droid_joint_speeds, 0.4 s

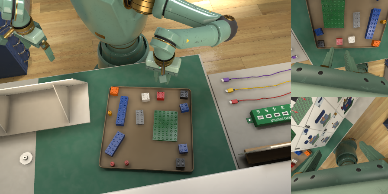R joints 133 13 -100 94 -95 103 -134, 475 -5 217, 0 0 -100, 0 -100 0, 110. L joints 138 103 -100 132 157 -144 102, 324 437 168, 1 -1 -100, 24 -97 1, 30. Torso joints 200. Base. Camera 790 671 978, -40 -27 -88, -52 86 -2

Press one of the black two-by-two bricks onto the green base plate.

[0.00, 0.00, 0.00, 0.00, 0.00, 0.00, 0.00, 0.00, -0.33, 0.71, -0.03, -0.03, -0.82, 0.44, -0.80, 0.73, 0.002, 0.000, 0.000, 0.000]
